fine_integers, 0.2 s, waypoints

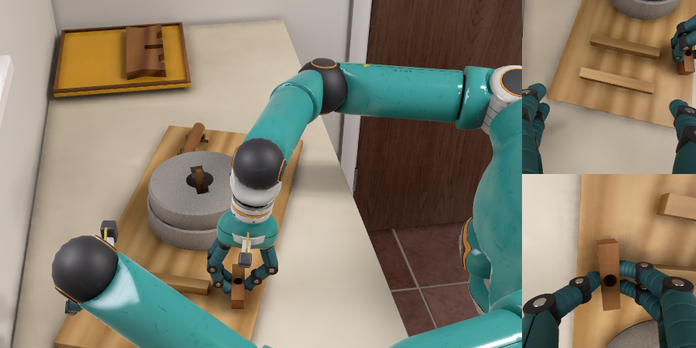R 523 57 45, 14 0 -99, 98 11 14, 15, tips 0 -16 145, 12 16 146, -12 17 146. L 662 190 124, 6 -56 -82, -99 -11 -1, 126, tips 0 75 145, 12 -75 147, -12 -74 147. Base. Camera 394 862 878, 9 -79 -61, -99 -11 0
52283,5717,4451,20202,22668,1436,1545,0,-1608,14502,1152,1638,14643,-1151,1658,14592,66209,19005,12424,19885,-17908,6211,12610,0,7528,14521,1152,-7451,14656,-1152,-7387,14702,0,0,0

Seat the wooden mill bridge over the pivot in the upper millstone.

53050,4301,8451,20227,22684,1579,94,0,-640,14161,1151,771,14362,-1152,984,14348,66249,18983,12413,19717,-17885,6247,12610,0,7562,14500,1152,-7489,14613,-1152,-7277,14705,7,11,0
